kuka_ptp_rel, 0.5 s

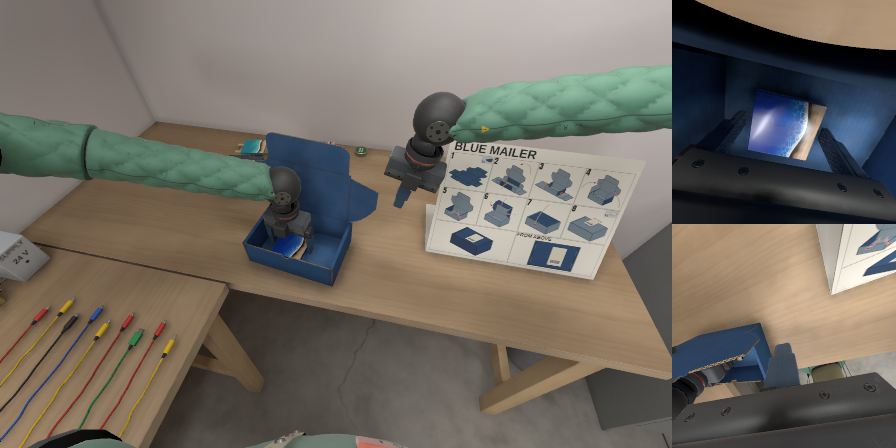R joints 104 48 -112 126 -89 65 -85, 626 -125 195, 4 16 -99, -31 -93 -17, 0. L joints 88 43 -114 117 76 -68 60, 634 142 16, 0 0 -100, -31 -95 0, 100. Torso joints 761. Base. Head 2 48. Camera 143 2 657, 66 2 -75, 3 -100 0

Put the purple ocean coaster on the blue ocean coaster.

R: PTP_REL {A1 -0.09, A2 0.00, A3 -0.07, A4 0.03, A5 -0.16, A6 -0.08, A7 0.06}
L: PTP_REL {A1 2.88, A2 0.89, A3 1.26, A4 1.89, A5 2.99, A6 -2.09, A7 -0.24}
SET_torso({t1 1.5})
